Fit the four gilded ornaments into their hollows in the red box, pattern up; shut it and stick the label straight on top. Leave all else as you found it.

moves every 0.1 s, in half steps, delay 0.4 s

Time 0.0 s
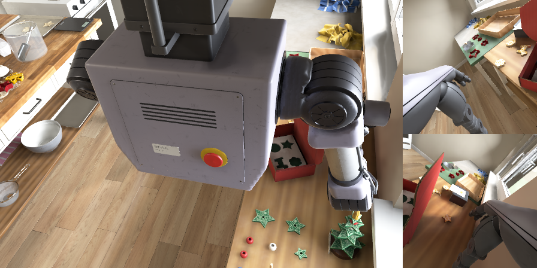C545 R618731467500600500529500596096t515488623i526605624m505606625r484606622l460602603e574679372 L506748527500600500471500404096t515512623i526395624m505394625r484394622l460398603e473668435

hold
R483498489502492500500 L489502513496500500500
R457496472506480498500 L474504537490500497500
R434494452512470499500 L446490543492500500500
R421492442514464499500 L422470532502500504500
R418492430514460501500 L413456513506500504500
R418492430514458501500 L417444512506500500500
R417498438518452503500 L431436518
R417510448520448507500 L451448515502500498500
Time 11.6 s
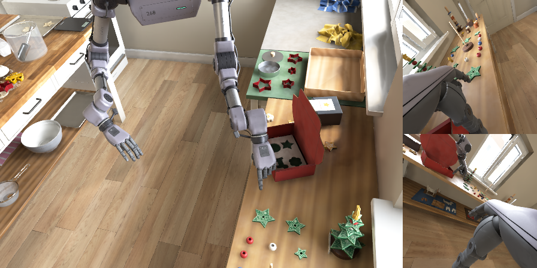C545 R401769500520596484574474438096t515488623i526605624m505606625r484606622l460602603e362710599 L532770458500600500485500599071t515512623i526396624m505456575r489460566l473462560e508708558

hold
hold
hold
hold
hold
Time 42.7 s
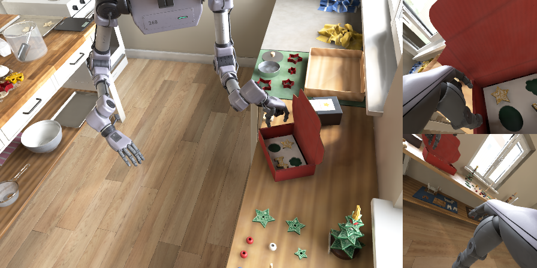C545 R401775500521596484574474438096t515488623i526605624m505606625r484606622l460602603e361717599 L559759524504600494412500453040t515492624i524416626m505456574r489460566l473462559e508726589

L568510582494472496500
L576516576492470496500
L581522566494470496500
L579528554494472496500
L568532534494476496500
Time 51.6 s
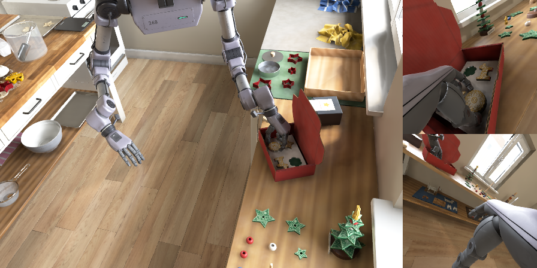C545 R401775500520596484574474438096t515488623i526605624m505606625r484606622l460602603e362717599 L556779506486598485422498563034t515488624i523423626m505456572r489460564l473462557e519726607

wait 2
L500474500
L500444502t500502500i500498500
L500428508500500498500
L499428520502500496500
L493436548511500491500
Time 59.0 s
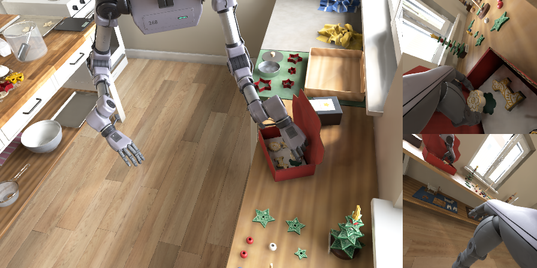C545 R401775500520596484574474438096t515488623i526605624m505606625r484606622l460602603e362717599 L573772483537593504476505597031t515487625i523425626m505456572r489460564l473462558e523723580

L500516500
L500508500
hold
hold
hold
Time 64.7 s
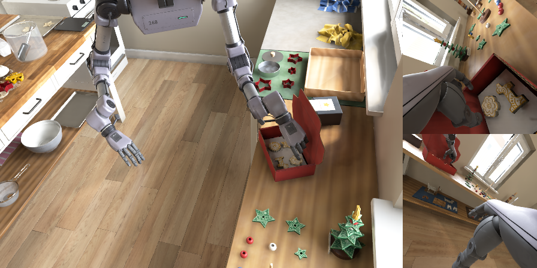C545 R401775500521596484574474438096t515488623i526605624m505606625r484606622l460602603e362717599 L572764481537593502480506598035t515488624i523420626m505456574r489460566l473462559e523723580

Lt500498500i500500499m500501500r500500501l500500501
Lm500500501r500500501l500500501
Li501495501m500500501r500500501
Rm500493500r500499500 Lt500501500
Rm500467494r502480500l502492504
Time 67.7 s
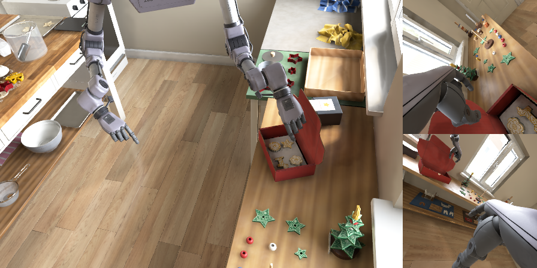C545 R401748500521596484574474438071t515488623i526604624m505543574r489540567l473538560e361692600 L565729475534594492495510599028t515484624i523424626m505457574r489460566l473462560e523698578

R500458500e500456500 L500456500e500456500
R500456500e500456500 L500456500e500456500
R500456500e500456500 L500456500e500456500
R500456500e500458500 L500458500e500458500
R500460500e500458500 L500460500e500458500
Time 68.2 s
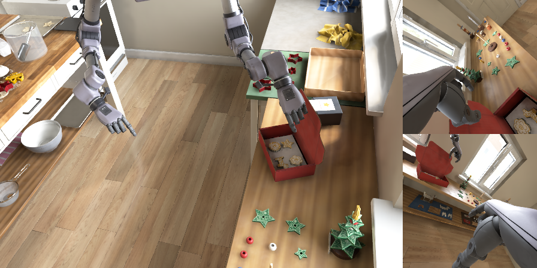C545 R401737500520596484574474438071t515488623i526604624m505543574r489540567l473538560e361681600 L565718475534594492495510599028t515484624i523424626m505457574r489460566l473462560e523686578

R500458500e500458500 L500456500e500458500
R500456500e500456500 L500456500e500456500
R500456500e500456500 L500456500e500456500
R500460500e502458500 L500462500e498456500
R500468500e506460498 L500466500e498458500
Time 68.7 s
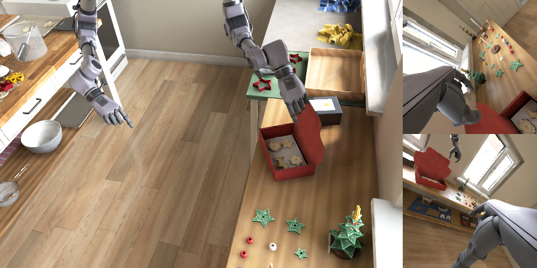C545 R401726500520597484574474438071t515488623i526604624m505543574r489540567l473538560e361669600 L565707475534594492495510599028t515484624i523424626m505457574r489460566l473462560e523675578

R500476500e506468498 L500476500e498466500
R500486500e502482498 L500486500e498480500
hold
hold
hold
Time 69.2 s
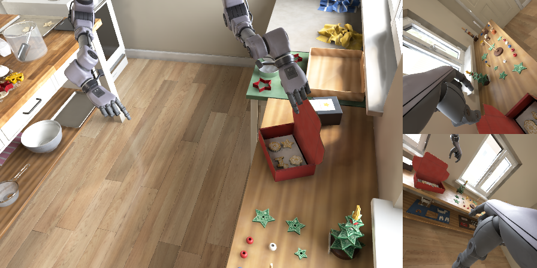C545 R401715500520597484574474438071t515488623i526604624m505543574r489540567l473538560e361658599 L565696475534594492495510599028t515484624i523424626m505457574r489460566l473462560e523664578

B502499503
L500500500 B505498509
B510496517
B515494525
B519493531
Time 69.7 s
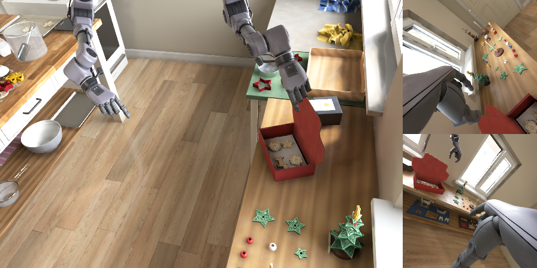C545 R401714500520596484574474438071t515488623i526604624m505543574r489540567l473538560e362656599 L565695475534594492495510599028t515484624i523424626m505457574r489460566l473462560e522661578

B523492539
B527490545
B531489552
B535488558
B538487562
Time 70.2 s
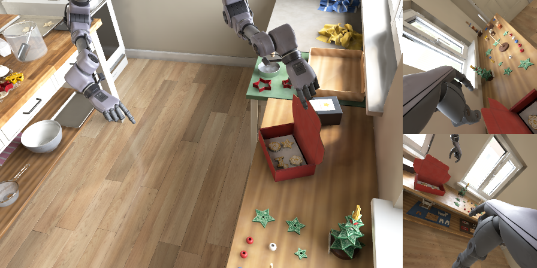C545 R408714489522597485579474445071t515488623i526604624m505543574r489540567l473538560e361656587 L573695478535594495487510599028t515484624i523424626m505457574r489460566l473462560e523661577

L500500502 B542486569
B544485572
B547485578
B548484580
B550484584
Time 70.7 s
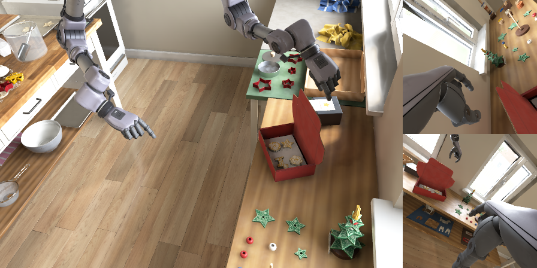C545 R429714464524597490588474461071t515488623i526604624m505543574r489540567l473538560e363656553 L593695486535594502468510594028t515484624i523424626m505457574r489460566l473462560e524661574

B552484586
B553484587
B554483589
B555482590
B554483588
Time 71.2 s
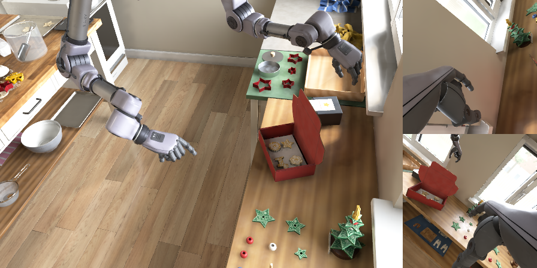C545 R471714435526597498596474491071t515488623i526604624m505543574r489540567l473538560e383656495 L620695508532594513440510579028t515484624i523424626m505457574r489460566l473462560e527661569

B553483587
B551484585
B550484583
B549484580
B547485577
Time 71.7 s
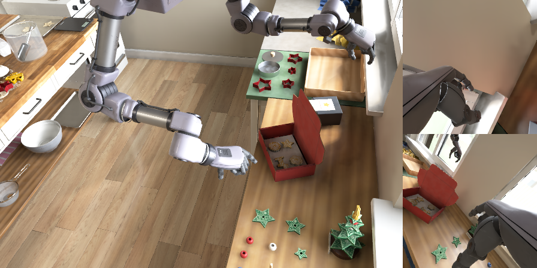C545 R516714421526597505595474519071t515488623i526604624m505543574r489540567l473538560e410656458 L638695533528594521420510559028t515484624i523424626m505457574r489460566l473462560e531661566

B545485574
B542486569
B538487564
B534488557
B531489553
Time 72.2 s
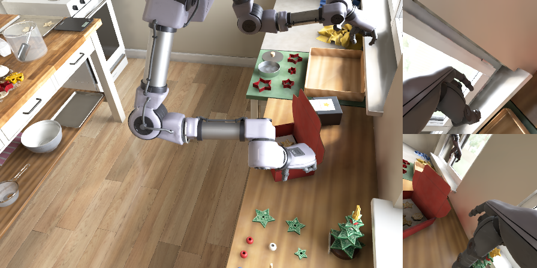C545 R563714421523597513585474545071t515488623i526604624m505543574r489540567l473538560e452656425 L647695563520594528406510533028t515484624i523424626m505457574r489460566l473462560e535661564

B528490546
B524492539
B519493532
B514494525
B510496517
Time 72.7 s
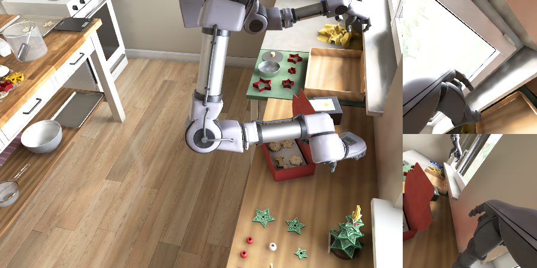C545 R596714430520597517574474562071t515488623i526604624m505543574r489540567l473538560e488656409 L649695587514594532401510513028t515484624i523424626m505457574r489460566l473462560e539661563

B506498510
hold
hold
hold
hold
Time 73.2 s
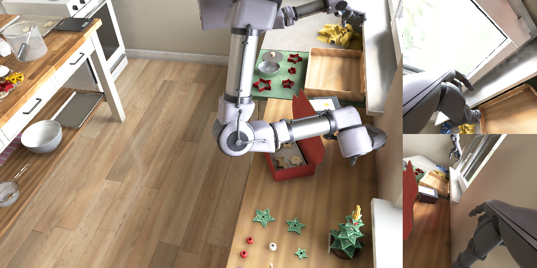C545 R610714436518597519567474569071t515488623i526604624m505543574r489540567l473538560e507656405 L648695597511594533401510503028t515484624i523424626m505457574r489460566l473462560e541661563

R484510507500486494500t500501500i499495501 L477510483498516496500
R467522514499470490500t500504501i499491501 L454522466494532494500
R453532516501456486500t500508501i499489501 L431534450493544490500
R459530518503448482500t500510501i499489500 L425536446493550488500
R465524514505442482500t500511500i499490500 L419538442491554487500
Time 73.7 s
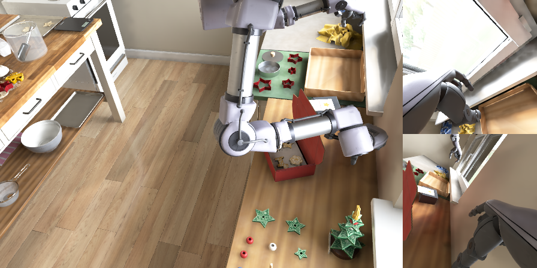C545 R610714436518596519567473570071t515488623i526604625m505543574r489540567l473538560e508656404 L647695597511594533401510504028t515484624i523424626m505457574r489460566l473462560e541661563

R473516511507444482500t500510500i499490500 L421538444491554487500
R483512509509444482500t500510500i499490500 L423538444489554487500
R481514509509442482500t500511500i499489500 L421540440489556487500
R483516517509442484500t500511500i500495500 L423538442491554487500
R481518525511442485500t500504500i500499500 L421538442491556487500
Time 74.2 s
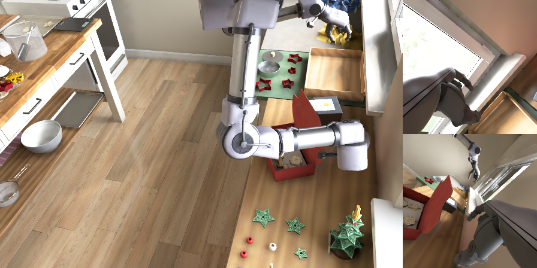C545 R600721441522593531523464591047t515503624i524585626m505543574r489540567l473538560e512655400 L628704582532593518414521546028t515484624i523424626m505457574r489460566l473462560e514663570

R476526541513446487500t500507500i499491499m500500499r500500498l500500499 L423538444489554489500
R469534556513448491500t500498500i500498500m500501500r500500499l500500499 L423538446489554489500
R471532559510458495500t500501500m500500501l500500501 L425538446489554487500
R480524547508468496500i500501500m500500501l500500501 L423540442489556487500
R491512524504484498500t500514498i499488497m500500498r500501499l500500499 L427538442489556487500
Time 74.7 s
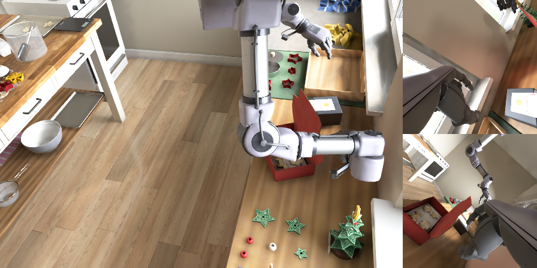C545 R595724446516587547476457587031t515514624i523577626m505543574r489540567l473538560e523658404 L611713567544590495443533576028t515484624i523424626m505457574r489460566l473462560e501659579

R498504508500494500500t500501500i500501500m500500499r500500501l500500499 L427538442491556487500
Rt500502500i500501500r500500501 L427538442491556489500
Rt500496501i501507502m500500501l500500501 L431536444491552489500
L442530453492546492500
L456522464494534494500
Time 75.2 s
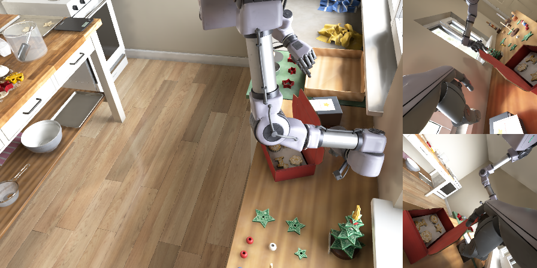C545 R589730457506582557451452573019t515521624i522567624m505544573r489540565l473538559e532663418 L592723552545583466488543589028t515484624i523424626m505457574r489460566l473462560e498657583

L477512483496518498500
L490506493498508500500
hold
hold
R502512506 L507510490
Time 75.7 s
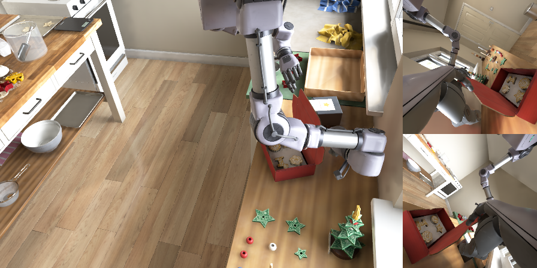C545 R589730457506582557451453573026t515518625i523574626m505544574r489540566l473538560e532663418 L577730539535577446524548584028t515484624i523424626m505457574r489460566l473462560e502661575

R503524516 L513522483
R505530522 L517528477
R503530522500502500500 L515528479
R501526518500510500500 L509524480502492500500
R497518512500518500500 L505516486502482500500
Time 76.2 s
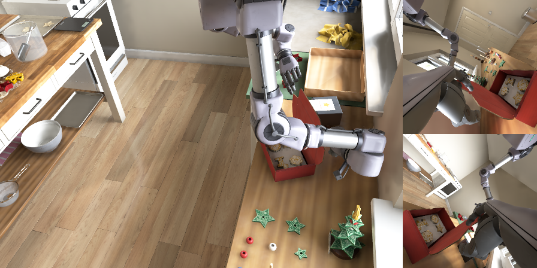C545 R590733458506582557451453573026t515518625i523574626m505544574r489540566l473538560e534663420 L578733537534577445525549584028t515484624i523424626m505457574r489460566l473462560e505662572

R492510506498528500500 L497508490500472500500
R492502504498536500500 L494502494500466500500
R490498499500538498500 L492500496500462500500
R488500499500538498500 L488500495500460500500
R488500499500538498500 L488500495500462498500
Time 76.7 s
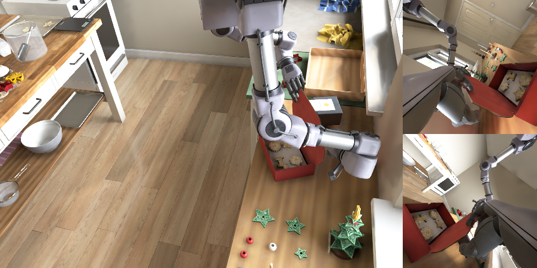C545 R590738462510582556458452577026t515518625i523574626m505544574r489540566l473538560e534664423 L580738533538577449518548586028t515484624i523424626m505457574r489460566l473462560e507663568

R486500501500538500500 L488500495500462498500
R486500503502538500500 L488500493500464500500
R486500505502540500500 L488500491500464500500
R488500505500538498500i500500499 L488500491500464500500
R488500507500538498500t502502499 L491500489500464500500t502499500i500499500
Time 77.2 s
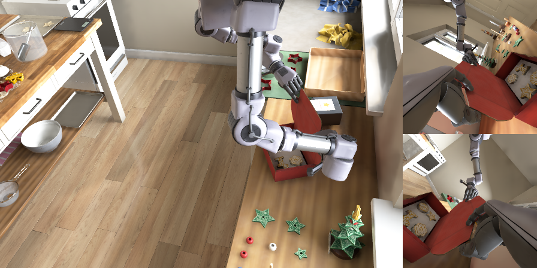C545 R588738462530582548488453588027t514518625i523575626m505544574r489540566l473538560e515662419 L578738532554577466487548587029t514484624i523424626m505457574r489460566l473462560e490660565

R487500509500538500500 L491500487500466500500
R487500511500540500500t503502500i500501500 L491500487500466498500t503499500
R487500513500540500500t503503500 L493500486500466500500i500498500
R487500513502540500500t503504500i500499500 L493500484500466500500
R489500515502540500500t502509499i499494499m500500498r500500498l500500498 L493500480500466500500t503498500
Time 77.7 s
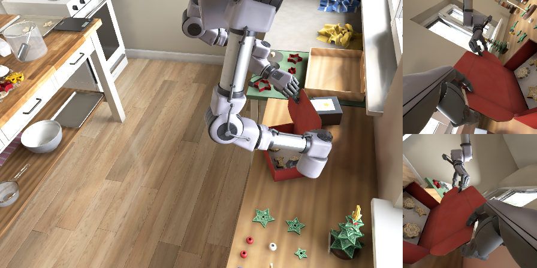C545 R586738463543582537515453587027t513517624i523574625m505544574r489540566l473538560e502660420 L576738531561577482463548580029t514484624i523425625m505457574r489460566l473462560e481657559

R489500519500538498500t502512499i499491499m500500497r500500497 L493500478500466498500i500497501
R489500523500538498500m500500497r500500497l500500497 L495498476498466498500t504497501
R489498523500536500500t502498500i501507501m500500502r500500502l500500501 L497500474500468500500i500500501
R489498527500520500500t502495501l500500502 L496500470500484500500i500501499
R486500529500500500500t502494501 L494500466500504500500t503496500
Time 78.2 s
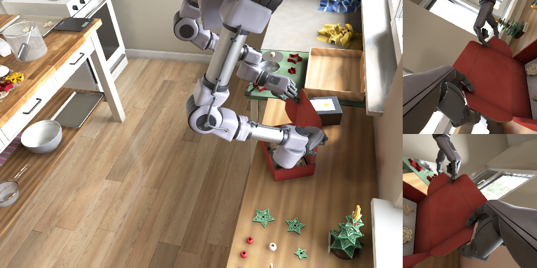C545 R583738465553582520543453577024t513518624i523570624m505544573r489540565l473538559e489656427 L574738528564577501441548565030t514485624i523424625m505457574r489460566l473462560e474654549

R486500531500484500500t503497501 L498498466498520498500
R491500526500474500500t503497500i500502500 L499498474498526498500t502498499i500498500
R504500502502468500500t504495500i501504500 L504500500498532500500t501500499i500496500
R515502477502464500500 L507500528500534500500t500501499
R522500461500462500500 L510500545500534500500
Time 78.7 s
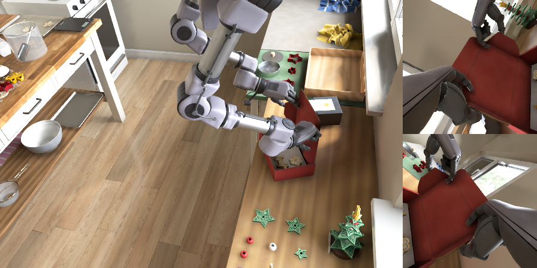C545 R580738471556582511555453569028t513517625i523575625m505544574r489540566l473538559e483654439 L572738522563577510433547557030t516485625i523424625m505457574r489460566l473462560e472652540

R520498459500462500500t502500500 L510498547500532500500
R512490463500470500500t501501500 L502492540500528502500t499500500
R502482466500478500500t499502500 L490482534500522500500
R487468473500488500500t498503500 L475470525
R477462479 L467464514t499501500
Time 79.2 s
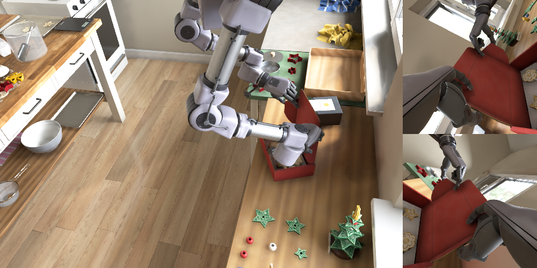C545 R582738467549582529529453583035t517511625i523579625m505544574r489540566l473538559e492657427 L574738526563577489454548575034t517487624i524420625m505457574r489460566l473462560e476655551

R481472487 L476474505
R494490496 L492490502500500500500
R504498500
hold
R496500500 L500502500500498502500
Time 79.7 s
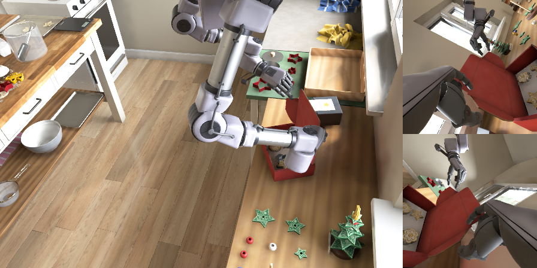C545 R579731461546582534520453586032t516514625i523579625m505544574r489540566l473538559e490654417 L568731531562577483462548579034t515488624i524420625m505457574r489460566l473462560e471651559

R480498503504504500500 L508504504494492508500
R462496506508510500500 L514508507485484515500
R454498508510510501500 L519512511477476525500
R462498508508508500500 L523514513472472529500
R478498505504506500500 L529514516470470530500
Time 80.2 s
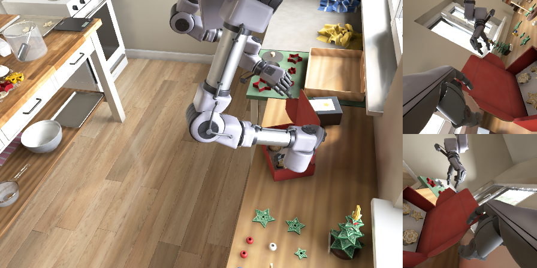C545 R579731461546582534521453586032t515514625i523579625m505544574r489540566l473538559e490654417 L569731531561577483460548578035t515488624i524420625m505457574r489460566l473462560e471651559

L529514518470470530500
L527514515470470530500
L525516515472470531500
L517514513479476525500i500503501
L516508509485482517500
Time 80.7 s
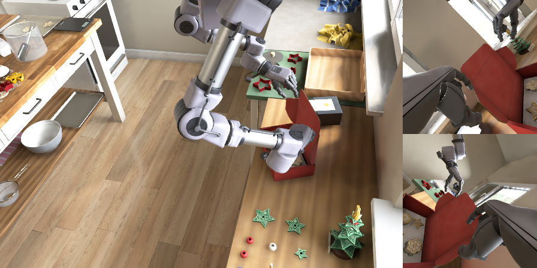C545 R571730462548580535527448581032t515514625i523579625m505544574r489540566l473538559e483650416 L574735534547585477434551555035t515488624i524419625m505457574r489460566l473462560e475654558

hold
L502502500
L500500500500500500500
L500500500
hold
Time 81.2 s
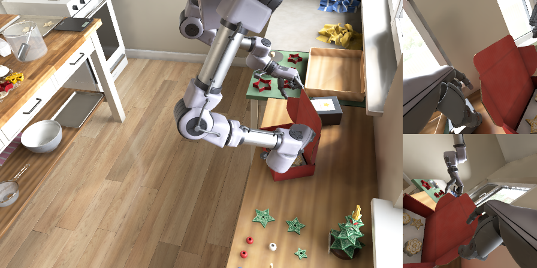C545 R571730462548580535527448581032t515514625i523579625m505544574r489540566l473538559e483650416 L579738537534588468415544529035t515488624i524419626m505457574r489460566l473462560e479656556

Rt515507500i501511500m500500505r500500501
Rt542529493i503528497m500508530r500499515l500499506
Rt552551477i505550483m500551550r499526547l499507528
Rt535566460i505547477m500595530r494577546l492543544
Rt500563458m500594498r492598516l484579522
Rr493573487l484575495
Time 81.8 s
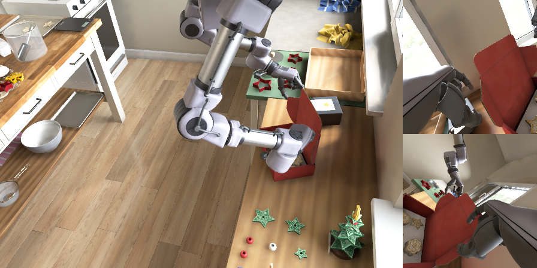C545 R571730462548580535527448581032t525518625i524585625m505543578r489540567l473537560e483650416 L579738537534588468415544529035t515488624i524420626m505457574r489460566l473462560e479656556

Rt487517489i501507492
Rt493505497i501506494m500508492r499510491
R502500504502502500500t495503498r499506494l499503496
R507498528510512501500i500501499m500504496
R515498559520522501500r500503497
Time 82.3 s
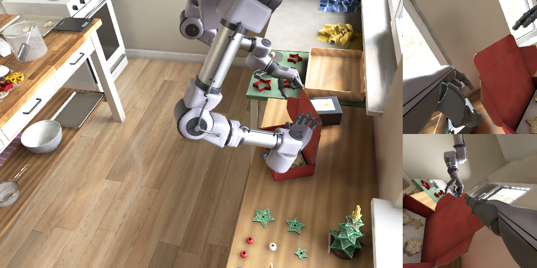C545 R571730462548580535527448581028t561600577i530638602m505647608r481636606l457615592e483650416 L579738537534588468415544529035t515488624i524420626m505457574r489460566l473462560e479656556

R521500587526530501500
R525502593528534501500
R522506577524528501500
R519512557518520499500
R510510531508510498500
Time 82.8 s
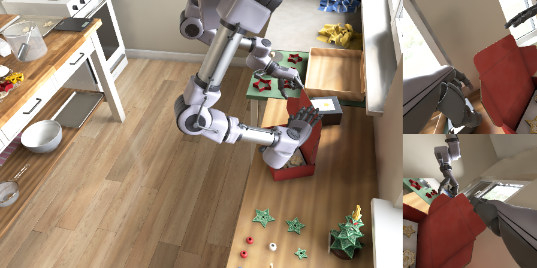C545 R573730470552577537536441572030t555604574i530643597m505654602r480645597l456622585e482651422 L579738537534588468415544529035t515488624i524420626m505457574r489460566l473462560e479656556

hold
hold
R500500498
R502502500
R502512500
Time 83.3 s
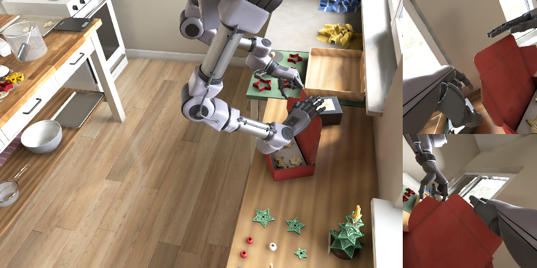C545 R578731486559571538548431555030t555604574i530643597m505654602r480645597l456622585e485655439 L579738537534588468415544529035t515488624i524420626m505457574r489460566l473462560e479656556

R500522498
R498528498
R494528500
R484520499500498498500
R476512497
